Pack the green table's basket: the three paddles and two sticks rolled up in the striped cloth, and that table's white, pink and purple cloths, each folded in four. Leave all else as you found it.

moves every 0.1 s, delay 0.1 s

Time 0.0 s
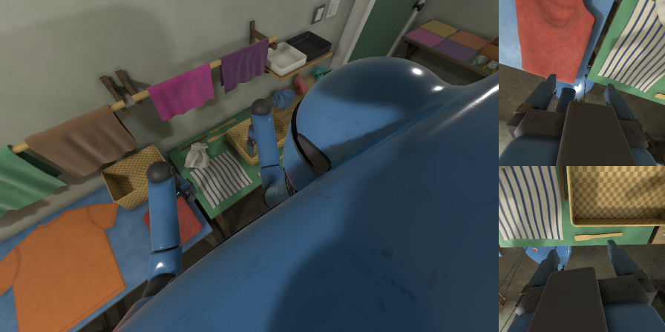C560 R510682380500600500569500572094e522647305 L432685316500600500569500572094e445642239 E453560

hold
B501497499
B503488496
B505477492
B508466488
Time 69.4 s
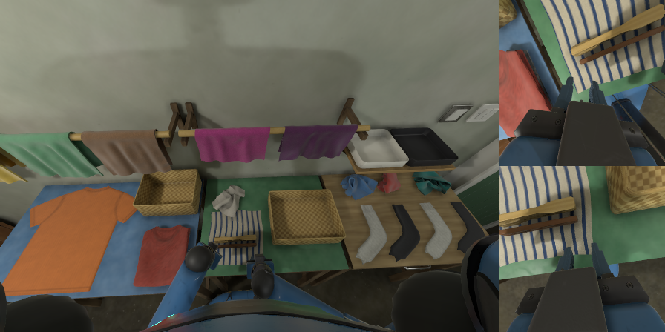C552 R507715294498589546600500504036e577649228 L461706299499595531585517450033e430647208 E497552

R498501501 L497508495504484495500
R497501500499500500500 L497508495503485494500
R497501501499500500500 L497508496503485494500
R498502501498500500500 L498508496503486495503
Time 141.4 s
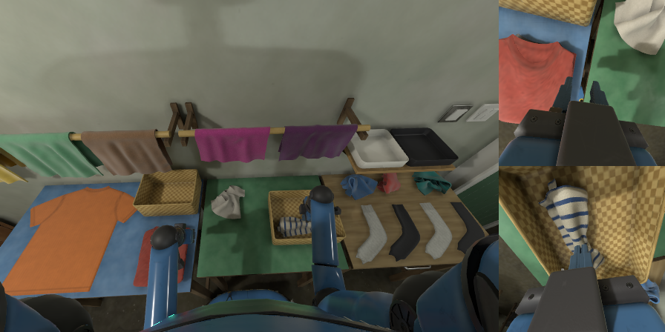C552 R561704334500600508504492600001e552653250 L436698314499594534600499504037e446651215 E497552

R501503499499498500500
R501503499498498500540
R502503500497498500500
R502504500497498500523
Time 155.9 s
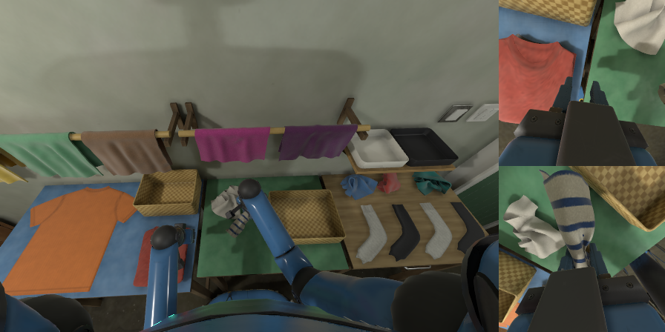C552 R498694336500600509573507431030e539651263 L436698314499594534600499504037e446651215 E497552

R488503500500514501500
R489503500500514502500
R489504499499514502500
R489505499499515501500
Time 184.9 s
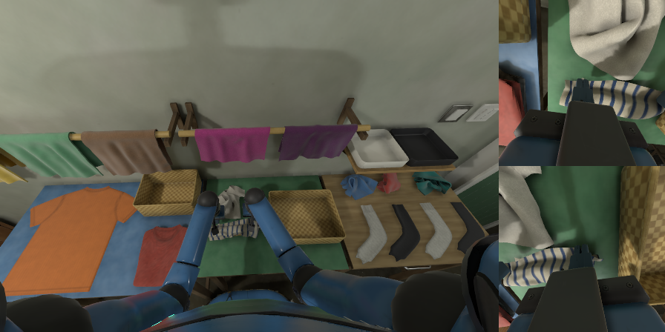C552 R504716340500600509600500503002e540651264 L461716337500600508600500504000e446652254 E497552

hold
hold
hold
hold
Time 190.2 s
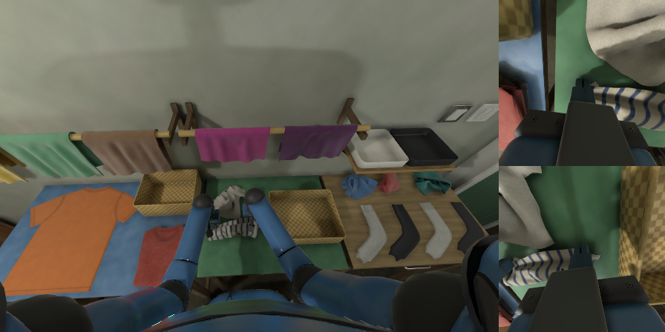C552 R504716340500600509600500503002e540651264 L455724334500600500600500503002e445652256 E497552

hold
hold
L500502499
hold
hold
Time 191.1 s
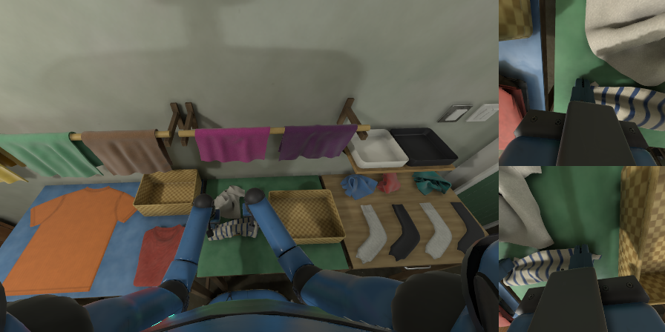C552 R504716340500600509600500503002e540651264 L455724334500600500600500503002e445652256 E497552

hold
hold
L499503499
hold
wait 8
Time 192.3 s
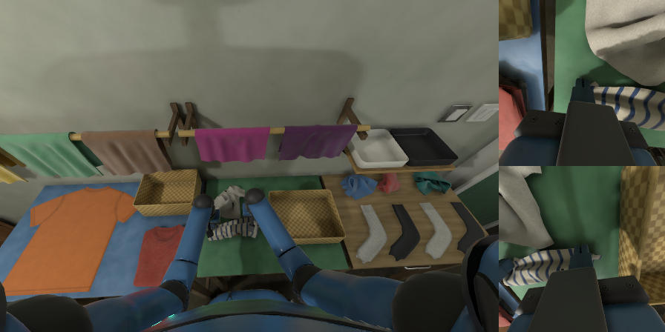C552 R504716340500600509600500503002e540651264 L455724334500600500600500503002e445652256 E497552

hold
hold
hold
hold
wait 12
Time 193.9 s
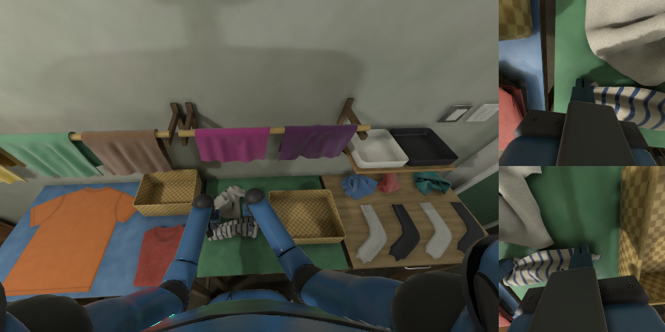C552 R504716340500600509600500503002e540651264 L455724334500600500600500503002e445652256 E497552

hold
hold
hold
hold
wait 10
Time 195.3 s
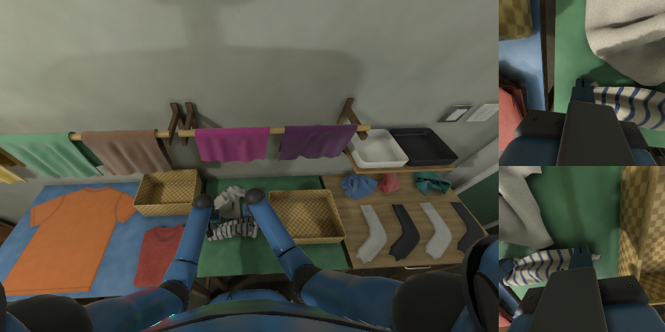C552 R504716340500600509600500503002e540651264 L455724334500600500600500503002e445652256 E497552

hold
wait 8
R500499500 L500499500501500500500
R500498500 L500495501502500500500
R500498500501500500500 L501490503502500500500
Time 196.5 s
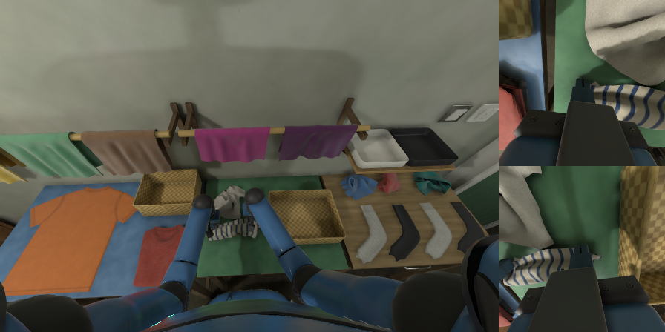C552 R504716340500600509600500503002e540651264 L455724334500600501600500503002e445652256 E497552

R500498499 L501487503503500501500
R500497498 L501487502504500501500
R500497498501499500500 L502488502504500500500
R500496498502499500500 L502488501503500500500
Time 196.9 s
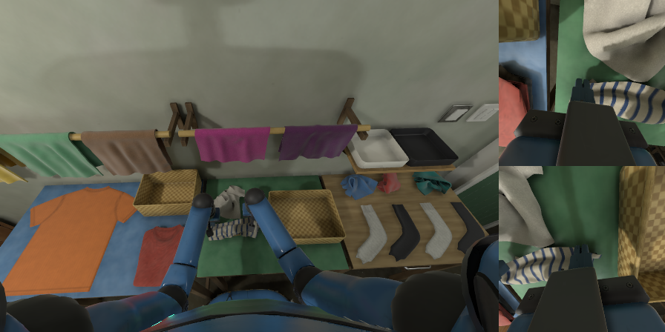C552 R504714340500600510600500503002e540651263 L455719335500600505600500504002e445653253 E497552

R500494498502500500500 L502487499504500500500
R501492496502501500500 L502487498504500500500
R501490495503500501500 L502487497504500500500
R501490494504500501500 L502487496505500500500
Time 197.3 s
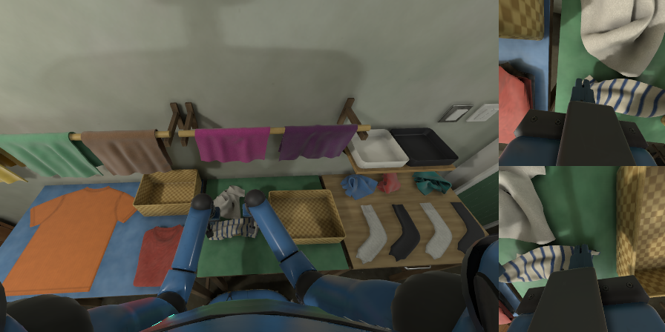C552 R504711338500599513600500503002e542651260 L457713335500599512600500504002e445653249 E497552

R501491494504500500500 L502489495505500500500
R501492493504500500500 L501491495505500501500
R500492493504500500500 L501492494504500501500
R500494492504500500500 L501493493504500500500
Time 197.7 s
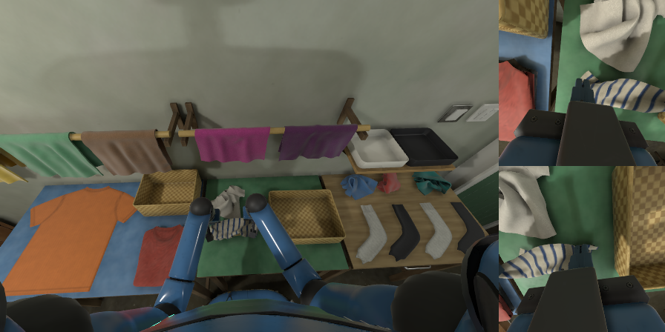C552 R505707336499598520600500504002e544653255 L457708333499598519600500504002e444654244 E497552

R501494492504500500500 L501494492505500500500
R501494490505500500500 L501494491505500500500
R501494490505500500500 L501495491504500500500
R501495490504500500500 L501495491504500500500
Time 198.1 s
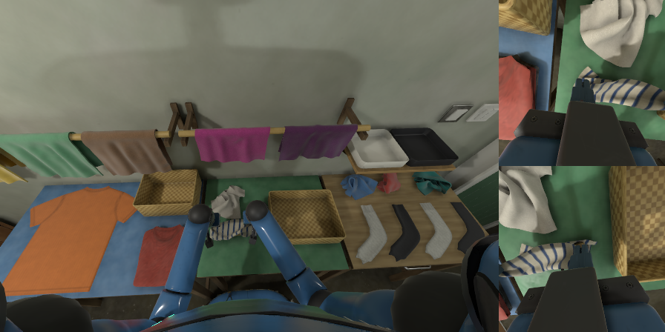C552 R505705331499596527600500504002e547653249 L458705329499596526600500504002e443654236 E497552

R501496490504500500500 L501495491504500500500
R500497490504500501500 L501497490504500500500
R500498489504500501500 L501498489504500500500
R500498488504500500500 L500498489505500501500
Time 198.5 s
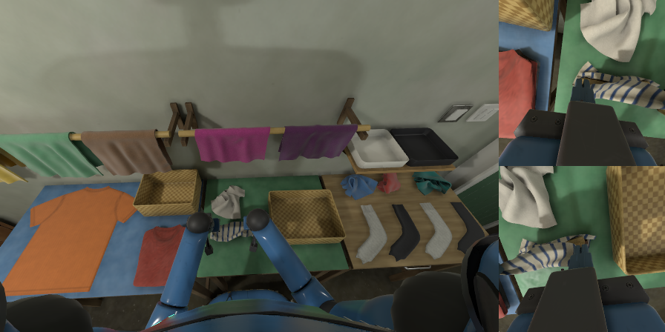C552 R505703327499595533600500504002e551654243 L458703325499595532600500504002e441653229 E497552

R501498488504500500500 L500498488504500501500
R501498488504500500500 L501498488504500500500
R501498489504500500500 L501498490504500500500
R500498491 L500499492
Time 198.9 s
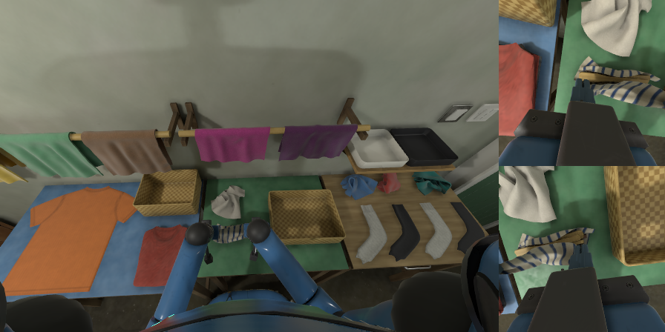C552 R505702322499592539600500504002e555653238 L458703320498592538600500504002e438652221 E497552

R501499493502500500500 L500499494502500500500
R500500497 L500500497
hold
R500500500 L500500500
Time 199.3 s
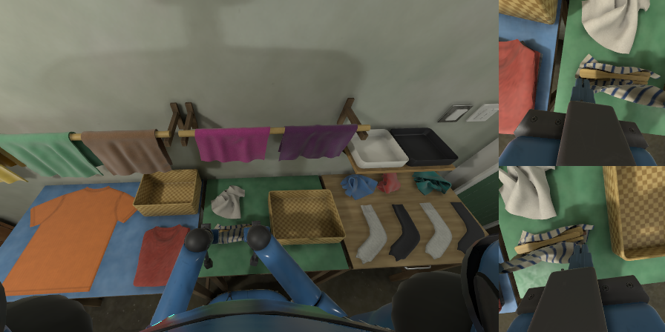C552 R505702319499591541600500504002e558653235 L458702318498591541600500504002e437651217 E497552

hold
hold
hold
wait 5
R500501495 L500500495
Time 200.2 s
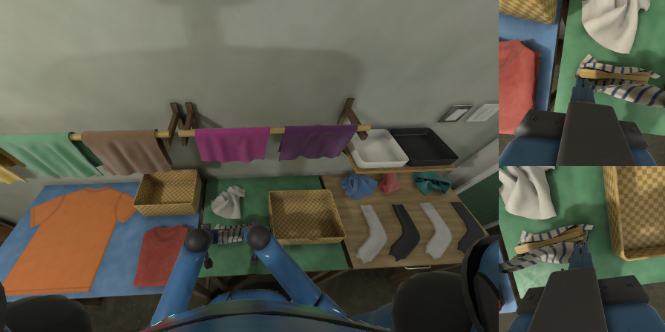C552 R505702319499591541600500504002e558653235 L458702318498591541600500504002e437651217 E497552

R501501491 L501501490501500500500
R501501487501500500500 L501501487
R500502485502500501500 L501501485501500500500
R501503484 L501502485502500500500
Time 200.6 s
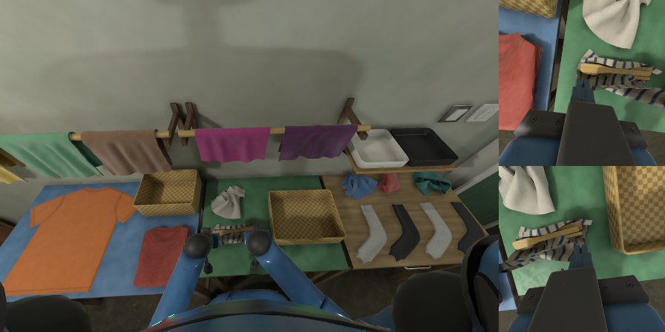C552 R505702315499591542600500504002e560653233 L458703313498591542600500504002e435650213 E497552

R501503484501500500500 L501503484
R501503485 L501502485501500500500
R500504485 L501502486
R501505486 L501504486
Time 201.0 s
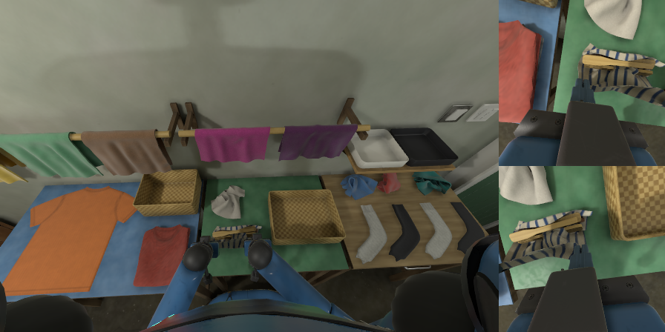C552 R506704308498590543600500503002e565652230 L459704306498590543600500504002e431647207 E497552

R501506487 L500506486
R501507487 L500507487
R501508487 L501508487
R500509488 L501509488
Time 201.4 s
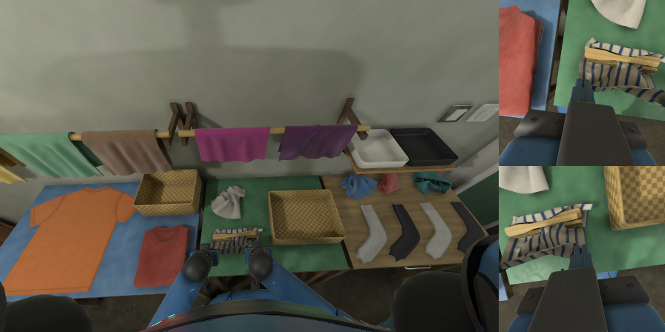C552 R506707302499590543600500503002e570651228 L459707300498590543600500504002e427645203 E497552

R500510488499500500500 L501510488499500499500
R501511489 L501511489
R501511489499500500500 L500511489499500500500
R500511489498499500500 L500511489498501500500
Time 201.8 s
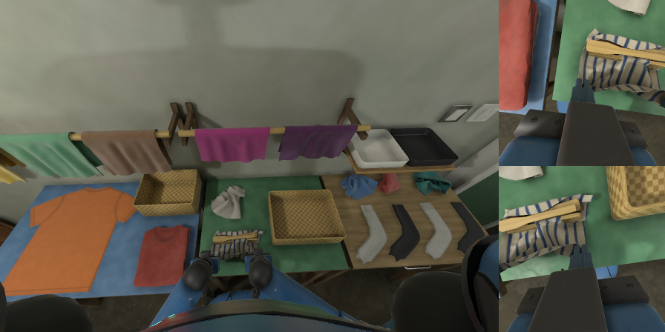C552 R506712297499591542600500503002e573650228 L459711295499590543600500504002e424643201 E497552

R500512490498500500500 L501512490498500500500
R501513491497500500500 L501513491498500500500
R501513491497500500500 L500513491497500500500
R501512492497500500500 L500512492497500500500
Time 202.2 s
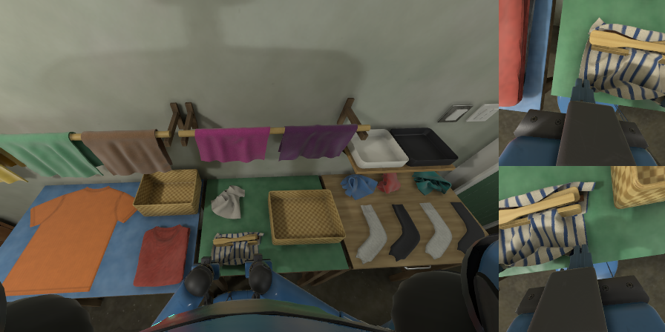C552 R506717293499592539600500504002e574650229 L459717291499592540600500504002e421643201 E497552

R500509494 L501509494498500500500
R500504497499500500500 L500504497
R500501499
L500500500
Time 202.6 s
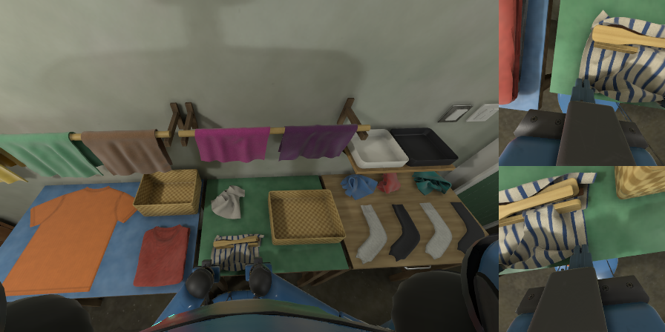C552 R506720290499593537600500504002e575649229 L459720289499593537600500504002e421643201 E497552

hold
hold
hold
hold
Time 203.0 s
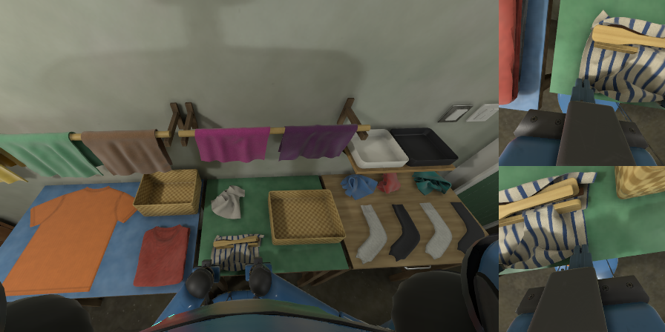C552 R506720290499593537600500504002e574650229 L459720289499593537600500504002e421643201 E497552

R501500500500500500510 L499500500500500500506
L499500499500500500511
R502500499 L499500499
R502500499500500500515 L498500499500500500518
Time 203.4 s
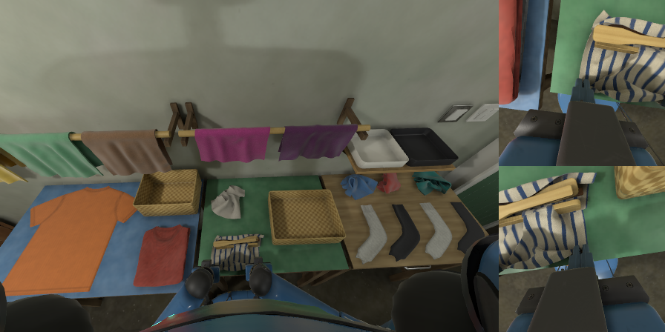C552 R506720290498593537600500504011e575649229 L459720289499593537600500504004e421642201 E497552

R502501499 L498501499
R503501499501500500504 L498501499500500500504
L498500499
R501499499500500500500 L498499499
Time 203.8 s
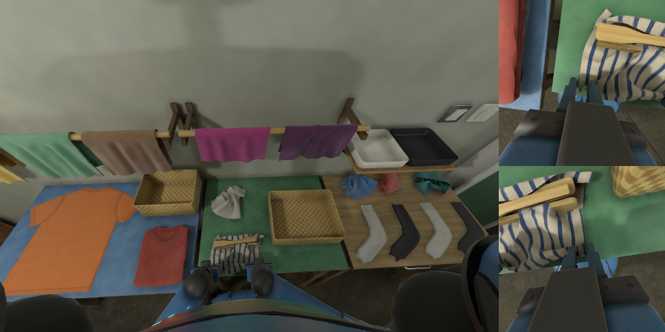C552 R508721290499593538600500504024e576649228 L458721288499593537600500504024e421642200 E497552

R501497499499500500500 L498497498
R502494498498500500504 L498495498498500500503
R502491497497500500500 L498491497497500500500
R501489497496500500500 L499488497496500499500
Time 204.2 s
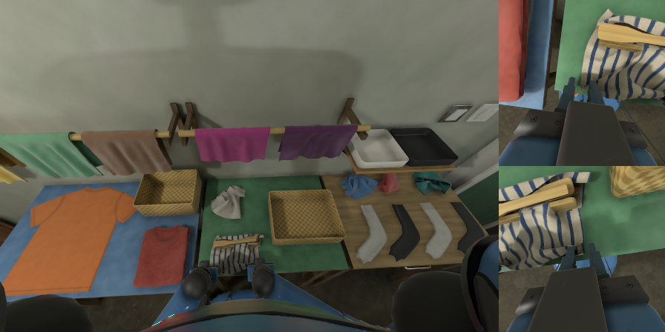C552 R508719289499593536600500504028e576649228 L457720288499593536600500504027e422642199 E497552

R501489497496500499500 L499490497496500499500
R501491498497500499500 L498492498497500500500
R501495499 L499495499
hold
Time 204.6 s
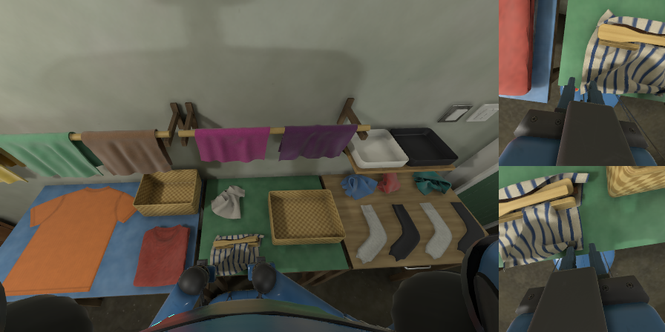C552 R509715288499595531600500504028e576649227 L456715286499595531600500504027e424642198 E497552

L500500500
hold
hold
R498498502500496499500 L498498501
R496495505499492498500 L495495502
